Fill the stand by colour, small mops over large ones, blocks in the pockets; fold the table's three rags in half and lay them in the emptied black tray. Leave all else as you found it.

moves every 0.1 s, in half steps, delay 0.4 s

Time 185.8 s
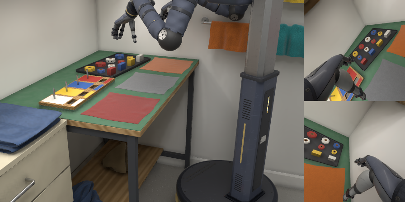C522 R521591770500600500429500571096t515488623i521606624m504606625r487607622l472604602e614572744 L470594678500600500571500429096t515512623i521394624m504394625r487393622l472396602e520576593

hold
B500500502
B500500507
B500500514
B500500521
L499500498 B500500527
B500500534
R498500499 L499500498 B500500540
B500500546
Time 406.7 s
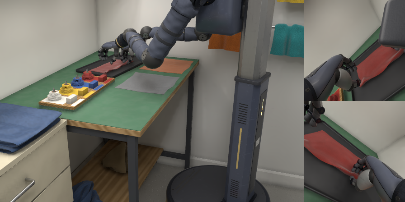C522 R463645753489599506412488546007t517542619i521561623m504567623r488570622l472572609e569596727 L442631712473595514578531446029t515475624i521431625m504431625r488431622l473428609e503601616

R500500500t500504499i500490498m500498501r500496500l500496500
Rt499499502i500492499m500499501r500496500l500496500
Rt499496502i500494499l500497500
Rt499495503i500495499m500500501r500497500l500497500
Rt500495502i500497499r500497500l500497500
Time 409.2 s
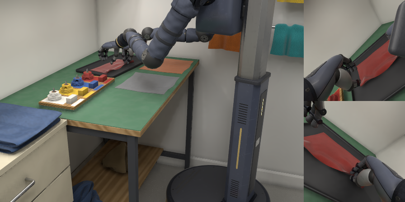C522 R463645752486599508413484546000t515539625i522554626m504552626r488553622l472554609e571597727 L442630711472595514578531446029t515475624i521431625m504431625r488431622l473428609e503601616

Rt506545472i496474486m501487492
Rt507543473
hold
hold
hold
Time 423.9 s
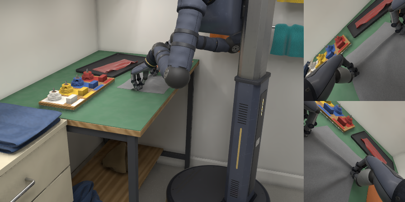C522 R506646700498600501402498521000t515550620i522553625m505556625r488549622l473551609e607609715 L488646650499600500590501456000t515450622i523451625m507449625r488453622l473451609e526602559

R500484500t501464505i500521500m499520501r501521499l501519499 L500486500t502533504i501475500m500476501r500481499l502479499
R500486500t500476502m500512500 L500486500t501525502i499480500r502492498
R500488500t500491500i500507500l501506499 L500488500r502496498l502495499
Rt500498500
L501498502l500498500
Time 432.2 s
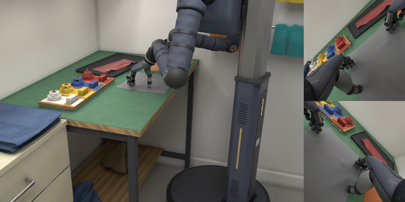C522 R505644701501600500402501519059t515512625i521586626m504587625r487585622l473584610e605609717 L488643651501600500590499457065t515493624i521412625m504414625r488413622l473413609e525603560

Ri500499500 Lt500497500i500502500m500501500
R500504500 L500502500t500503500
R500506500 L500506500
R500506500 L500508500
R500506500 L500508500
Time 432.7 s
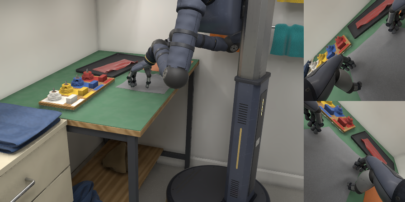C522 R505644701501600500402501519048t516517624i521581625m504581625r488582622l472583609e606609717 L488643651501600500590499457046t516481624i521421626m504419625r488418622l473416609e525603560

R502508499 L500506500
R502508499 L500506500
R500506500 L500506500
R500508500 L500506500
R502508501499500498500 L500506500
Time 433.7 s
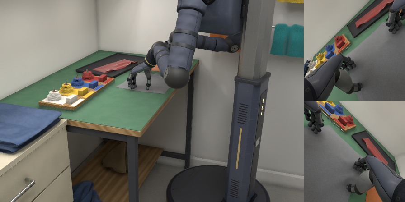C522 R506646701500600500402500519052t515513624i521581625m504581625r488582622l472583609e606609716 L488646651501600500590500457053t515487624i521419625m504419625r488419622l473416609e525603560

Rt501521497i500488499m500494500r500496500 Lt500493500i500504500r500503500l500503500
Rt501518496i500488498m500492499r500496500l500497500 L502504499t501488498i500508499m500504500r500503500l500503500
Rt500508498i500492499m500492499r500494500l500495500 Lt501479496i500512499m500506500r500504500l500504500
Rt500501500i500497500m500494500r500494500l500494500 Lt502474493i500517497m500509499r500504500l500504500
R502504499t500495502i500501501m500497501r500498500l500498500 Lt499509502i500498501m500503501r500499500l500499500
Rt499489503i500505501m500500501r500503500l500502500 Lm500501501r500499500
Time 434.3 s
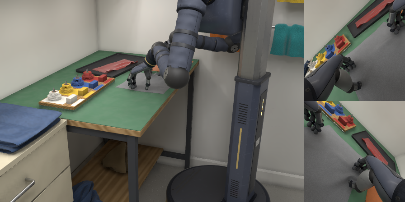C522 R505646701500600500402500519025t516533622i521570624m504577624r488575622l472577609e606609716 L488646651501600500590500457043t515479624i521422625m504421625r488424622l473422609e525603560

Rt499485503i500507501m500502501r500505500l500505500 Ll500498500
Ri501507501
Rt500492501i501506501 Li501495500m500500501
Rt500493501i501506501
R498500501500500500500 L498500501500500500500i501495500
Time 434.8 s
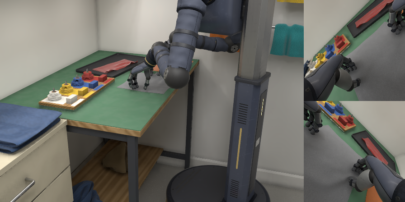C522 R505646701500600500402500519028t515528623i520569625m504573625r488572622l472574609e606609716 L488646651501600500590499457035t515477624i520429625m504426625r488425622l472423609e525603560

Rt500494500i500505501m500502501 Li500499501
Ri500503500m500501501 L500502500i500501500
Ri500501500 Li500502500m501498500
Rt500501500i500500499 Li500502500
Rt500503500m500499500r500497500l500497500
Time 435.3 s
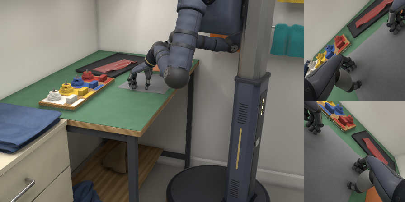C522 R505646701501600500402501519043t515518625i521576626m504575625r488575622l472577609e606609716 L488646651500600500590500457041t515481625i521423626m504426626r488425622l472423609e525603560

Rt501509499i500495499m500497499r500495500l500495500
Rt501512498i499494500m500496499 Lt500501500i499500500m500498501r500499500l500499500
R502498499t500508499i500496500m500498499r500499500l500499500 L500498500
R502492499t500499500i500501500m500502500r500504500l500504500 L500494500t500502500i500499499m499496500r500498500l500498500
R502490499t499488501i500508500m500508500r500509500l501509500 L500492500t500505500i500496500m499493500r500495500l500496500
R504492499t499492501i500503501m500503501r500504500l500504500 L502492499t500502500i500498500m500498500r500498500l500499500
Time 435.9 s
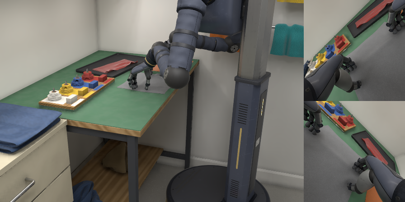C522 R505646701501600500402501519037t515521624i521574625m504573625r488571622l472573609e606609716 L488646651500600500590500457041t515481625i521425626m505425625r488425622l472423609e525603560

R506498498t500489501i500508501m500508501r500509500l501506500 L506496498t500506500i500494500m500496500r500494500l500495500
R508502498i500506500l500505500 L506500498l500495500
R506504498t500494500m500505500l500505500 L504504499
R502506499l500503500 L502506499
R500508500 L500508500
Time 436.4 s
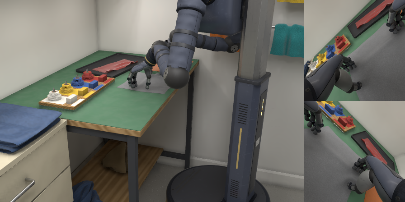C522 R506644700501600500402501519044t515518624i521577625m504577625r488577622l473579609e607609717 L489644651501600500590499457049t515485625i521422626m504420626r488421622l472419609e525603560

R500508500 L500508500
R500506500 L500506500
R500506500 L502508499498500501500
hold
R502506499500500500500t500502500i500498500m500499500r500498500l500498500 Lt500498500i500502500m500502500r500502500l500502500
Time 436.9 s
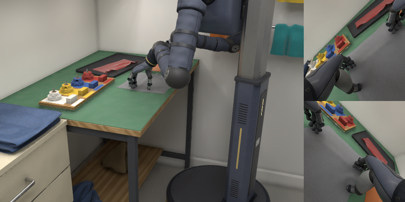C522 R507646700501600500402501519057t515511624i521583625m504583626r487583622l472585609e608609716 L489645650501600500590499457057t515489625i521417625m504417626r488417622l472414609e526603560

Rt500507500i500497500r500494500l500494500 L502506499t501494500i500503500m500501500r500506500l500507500
R504506499t501513499i500494500m500497500 L504506499t501488499i500505500m500503500
R506506498t502524496i500489499m500493499r500496499 L506506498t502478496i500510499m500506499
Rt503535491i500483497m500489498r500497500l500498500 L506506498t503468492i500516497m500510498r500503500l500502500
R504506499t503531491i499483497m500487498r500495500l500495500 L506506498t503471491i500519497m500512498r500505500l500504500
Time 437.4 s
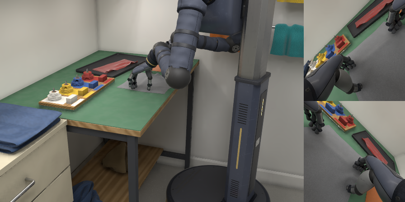C522 R507646700500600500402500519056t515511624i521583625m504582625r487583622l473585609e608609716 L489646650500600500590500457056t515489625i521418625m504417625r488417622l472415609e526603560

R506504498t501514496r500493500l500493500 L507504496t501487496i500514498m500509499r500507500l500507500
R508502498t500499501i500497500m500495500r500496500l500496500 L507502496500500500500t499502502i500506500m500505501r500508500l500508500
R508502498t498485506i501505502m500500502 L505502496t498509505i500500501m500503501r500507500l500507500
R506502498t498476507i501510502m500503502r500502500l500502500 L506502498t498510505i500498501m500501501r500503500l500503500
R504502499t498478505i500510502m500503501 L506504498t499514504i500494501m500498501r500498500l500498500
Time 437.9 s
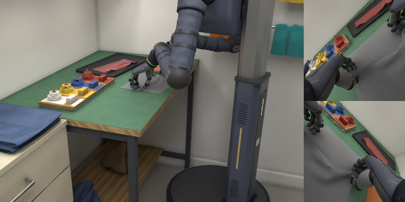C522 R508647700500600500402500519009t517545617i521565623m504573623r488575622l472577609e609609716 L490646650500600500590500457012t517457618i521432623m504427623r488425622l472423609e527603560

R504504499i500509501m500503501 Lt499517503i500491501m500496501r500494500l500494500
Rt499491501i500507501 L504504499t499515502m500496501
Rt500492501m500502501 Lt499514502i500493501m500496501
Rt500492501i500504501 Lt499512501i500494501m500496501
Rt500493501 Lt500510501i500495501
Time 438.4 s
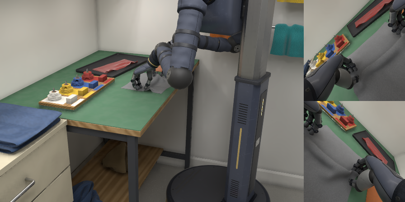C522 R509646699500600500402500519027t516528623i521569625m504571624r488573622l472575609e610609716 L491646650499600500590501457016t516464622i521436624m504431624r488432622l472431609e528603559

Rt500494501m500501501 Lt500509501i500496501m500497501
Rt500500501i500501500r500495500l500495500
Rt501506500i500497500m500499500 Lt500502501i500498501r500502500l501502500
Rt501511498i500494499m500497499 Lt501493499i500503500m500501500r500504500l501504500
Rt501511498i500494499r500498500l500498500 Lt501486498i500506499m500503499r500504500
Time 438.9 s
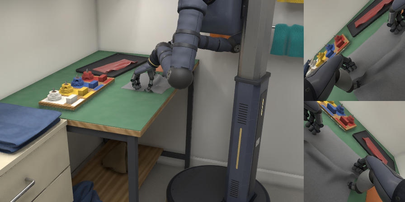C522 R509646699500600500402500519037t515521624i521574625m504573625r488573622l472575609e610609716 L492646650500600500590500457037t515480624i521427625m504428625r488427622l472425609e528603559

Rt501507499r500498500l500498500 Lt501484497i500508498m500504499r500503500l500503500
Rt500501500i500498500r500498500 Lt500491499i500506499r500503500l500503500
Rr500498500l500498500 Lt500498500m500503500r500503500l500503500
Rt500498501m500499501 Lt500502501r500503500l500503500
Rr500499500 Lt500503501r500503500l500503500
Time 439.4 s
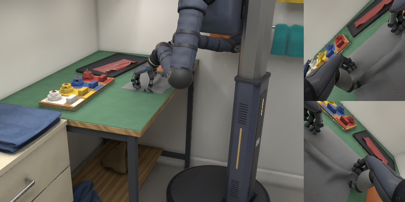C522 R509646699500600500402500519028t515527623i521570625m504571625r488568622l472570609e610609716 L492646650499600500590501457034t515476624i521427625m504428625r488431622l473429609e528603559

Ri500500501 Lt500503501
Rt499497500i500501500r500501500l500501500 Lt500504501i500501501m500500501r500499500l500499500
Rt499498500 Lt499505501r500497500l500497500
R504506499t499496501i500499500m500499500r500503500l500503500 L503506497t499505501i500501500r500495500l500495500
R506506498t500499501i500497500m500496500r500501500l500501500 L505506496t500502501r500499500l500499500
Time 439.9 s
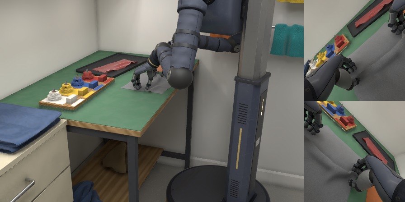C522 R509646699500600500402500519025t516529624i521569625m504569625r488565622l472568609e610609716 L492646650499600501590501457023t516469623i521431625m504432624r488436622l473434609e528603559

R508506498t501510498i500494499m500496499r500498500l500498500 L508506498t500494499i500505499m500502499r500504500l500504500
R508506498t502524492i500487497m500492498r500496500l500496500 L510506497t501485496i500509498m500505499
R508506498t505537483i499480493m500489496r500496500l501496500 L507506496t503474490i499515496m500508497
R506504500t504530484i499482493m500490496r500497500l501497500 L505504496t504467483i499520493m500510496r500502500l500502500
R506500500t503521488i499484494m500492498r500496500l500496500 L506502498t504474486i499517494m500510497r500502500l500503500
R506500500t503521488m501492498 L506498498t503482490r500503500
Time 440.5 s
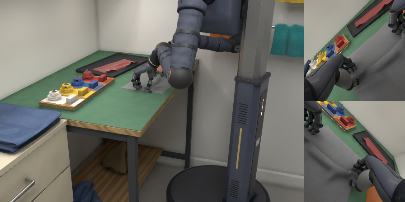C522 R510646699500600500402500519022t515530623i521566625m504567625r488567622l472569610e611609716 L492646650499600500590501457024t515471624i521432625m504432625r488434622l472432609e529603559

R506500498t504522487i500481493m501492498r500497500l500497500 L506498498t503484491i499516494m500505499r500503500l500503500
R504500499t504524486i500480492m501491497r500497500l500497500 L504498499t499515509i501499502m500498504r500505500l500506500
R502500499i499479492r500497500l500497500 Lt499513508m500498504r500505500l500506500
R502500499t503525485m500490496r500497500l500497500 Lt499510507i501501501m500500503r500506500l500506500
Ri497478491 Lt500500502i500503500m500504500r500506500l500506500
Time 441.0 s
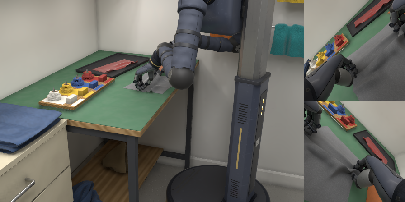C522 R511646699500600500402500519000t516548618i520561624m504560623r488561622l472563610e612609716 L494646649500600500590500457000t516447616i520441623m504444621r488439622l472437609e530603558

Rt503526484m500490496r500498500 Li500504500m500505500r500506500l500506500
Ri498477490l500499500 Lt500496500i500504500m500505500r500506500l501506500
Rl500499500 Li500504500m500505500
Rt504526484m501491496r500499500 Li500505500m500505500
L500504500i500506500m500505500
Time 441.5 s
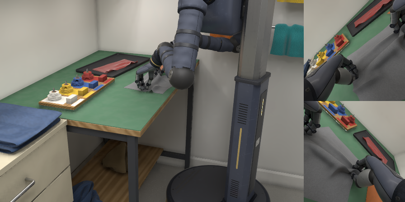C522 R512646699500600500402500519000t517548619i522561625m504558623r488556622l472558610e613609716 L494646649500600500590500457000t515456624i521443625m504446625r488448622l472447610e530603558

Li500507498
Rl500499500 Lt501493498m501503498
R498498501 L499500498t503475491i498513495m501507496
R498492501 L500494500t505460479i497520490m501511493
R498490501t505526484i503476490 L498490501t507455472i497525487m501513492
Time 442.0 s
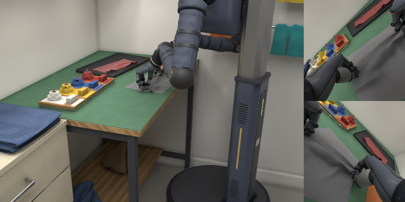C522 R512646698500600500402500519000t516549619i516561625m504557624r488555622l472557610e613609716 L494646649500600500590500457000t515456625i522446626m504451626r488453622l473452610e530603558

R496490501 L498490501i497527486
R496490501t503526484i500475490m500491496r500499500 L498490501i496527486
R498488501l501499500 L498488501t507460474
R498488501r500499500 L498488501
R498490501t505524485i499474489r500499500 L498490501m501512493
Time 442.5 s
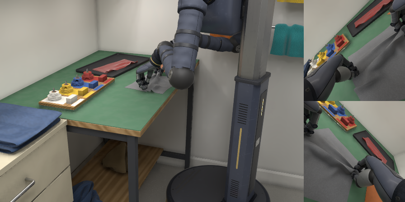C522 R512645699500600500402500519000t517549619i520561625m504556623r488555622l472556610e612609716 L494645649500600500590500457000t516450624i522446627m506452625r488453622l473452610e530603558

R498490501 L498492501
R498490501t505525484m502491496l500499500 L498492501t500508501i499503499m500497500r500497500l500496500
Rt504525484r500499500 Lt500510501i499502500m500496501
Li500502500
Lt500498498i499507498m499498501
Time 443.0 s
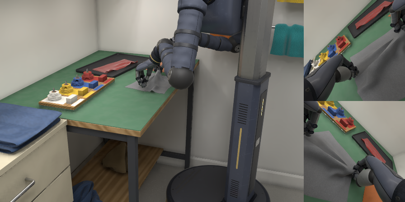C522 R511642699500600500402500519000t515552618i520561626m503555623r488553622l473555610e611609716 L494642649500600500590500457000t515449623i522446626m504453625r488453622l473452610e529603558

Ri496473488m500490495l500499500 Lt499497498
Lt499501499i500503499m499497501
hold
Rt504526483r500499500
Lt500498499m500499501
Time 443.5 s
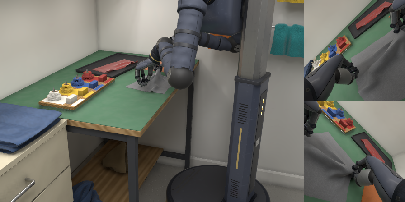C522 R511641699500600500402500519000t517552619i523561626m504555624r488552622l473554610e611609716 L493641649500600500590500457000t515454623i523447627m504452624r488450622l473448610e529603559

L501500502t500499500i500498501m500498501r500497500l499498500
L497500505499500498500t500511502i502487503m499489502r500491500l498489501
L493500506499500496500t500526501i501477502m499474502r500480501l498478501
L491500507499500496500t500530500i500475500m500477500r500477500l500478500
L493500506499500496500i499480498m502487498r500484499l501484499
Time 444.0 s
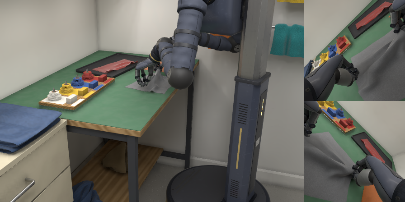C522 R511641699500600500402500519000t516552619i522561626m503554624r488551622l473553610e611609716 L494641649500600500590500457000t514457623i523450626m503450626r488450622l473448610e529603559

L493500506t501509500i498489498m502491498r500489499l501489499
L493502506499500498500r500493500l501493499
L494502508499500496500
L494500508499498496500r500498500
L493502506499498496500t501499500i499501499
